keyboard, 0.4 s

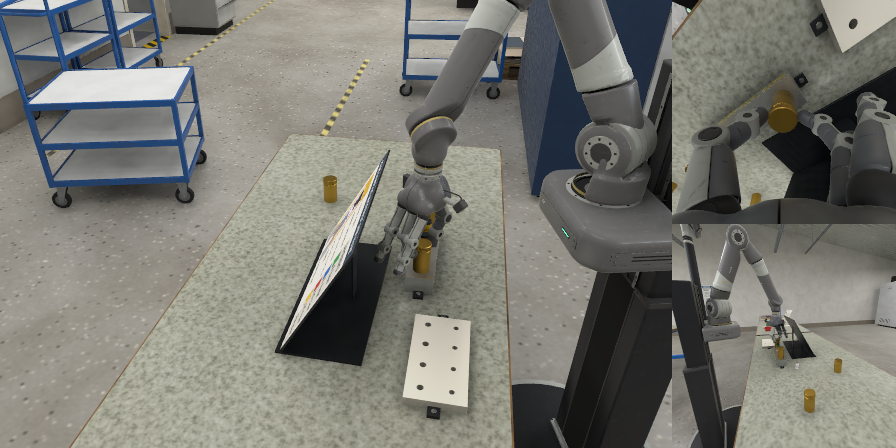R 181 739 1076, 0 100 0, -78 0 -63, 40, tips 0 -34 176, 30 103 174, 0 29 178, -30 103 174. Base. Camera 854, -1 54 84, 100 2 0

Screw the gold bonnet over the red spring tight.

> d1 q40 z6 thumb 0 -1 0 index 0 12 -9 middle 0 1 0 ring 0 15 -11
